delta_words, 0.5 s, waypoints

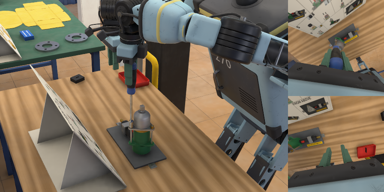R -100 637 1287, 0 100 0, -45 0 89, 31. L -29 551 1022, -1 100 1, 30 0 95, 29. Base. Camera 849, 1 51 86, 100 -2 0

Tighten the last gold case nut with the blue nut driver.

R down 1 L right 1 up 1 away 2 cw 34 close 29
